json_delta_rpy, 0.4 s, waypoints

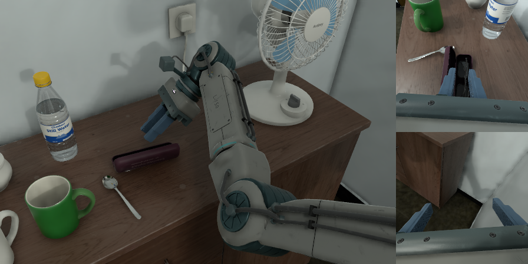R 744 -192 100, 32 80 -50, 93 -19 30, 110. L 493 780 84, -44 60 -67, 84 54 -6, 23. Camera -75 548 592, 75 16 -64, 22 -98 1

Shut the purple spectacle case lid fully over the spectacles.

{"right": {"position": {"x": -0.2, "y": -0.1, "z": 0.2}, "rotation": {"roll": 0.1, "pitch": -0.1, "yaw": 0.0}}, "left": {"position": {"x": -4.3, "y": -2.4, "z": 3.8}, "rotation": {"roll": -1.8, "pitch": 3.1, "yaw": 0.8}, "grip": 0.84}}
